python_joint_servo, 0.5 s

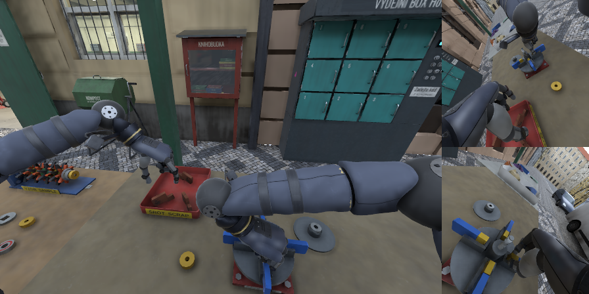R joints 105 -5 -103 99 -78 115 -1, 393 10 916, 2 -6 -100, 19 -98 6, 0, tips 16 37 124, 16 58 125, 7 45 63, -10 43 55, -22 42 51. L joints 120 78 -106 103 125 -75 -46, 451 330 1011, 0 0 -100, -34 94 -1, 44, tips 15 -6 124, 15 -87 125, 6 -43 74, -10 -40 66, -21 -39 60. Torso joints 603. Base. Camera 136 31 1342, 82 30 -48, 34 -94 0
right.servo_j([1.833, -0.086, -1.797, 1.720, -1.362, 2.001, -0.023])
right.gripper.move(0.000)
right.move_thumb(0.016, 0.037, 0.124)
right.move_index(0.016, 0.058, 0.125)
right.move_middle(0.007, 0.045, 0.063)
right.move_ring(-0.010, 0.043, 0.055)
right.move_little(-0.022, 0.042, 0.051)
left.servo_j([2.096, 1.370, -1.855, 1.806, 2.187, -1.307, -0.808])
left.gripper.move(0.044)
left.move_thumb(0.015, -0.006, 0.124)
left.move_index(0.015, -0.087, 0.125)
left.move_middle(0.006, -0.043, 0.074)
left.move_ring(-0.010, -0.040, 0.066)
left.move_little(-0.021, -0.039, 0.060)
torso.move(0.603)
base.move(0.000, 0.000, 0.000)

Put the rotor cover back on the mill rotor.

right.servo_j([1.845, -0.082, -1.785, 1.722, -1.351, 2.011, -0.026])
right.gripper.move(0.007)
right.move_thumb(0.015, 0.030, 0.124)
right.move_index(0.015, 0.065, 0.125)
right.move_middle(0.007, 0.045, 0.064)
right.move_ring(-0.011, 0.042, 0.056)
right.move_little(-0.022, 0.042, 0.050)
left.move_index(0.015, -0.088, 0.125)
left.move_little(-0.021, -0.039, 0.059)
